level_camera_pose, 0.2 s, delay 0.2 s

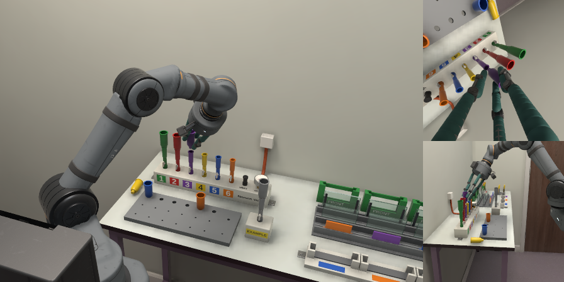R -47 629 1094, -28 78 55, -95 -31 -3, 31. Base. Camera 1641, 1 50 87, 100 -2 0
R488657524472578555405469497031 B500500500

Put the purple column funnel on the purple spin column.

R488660524473579555405470497018
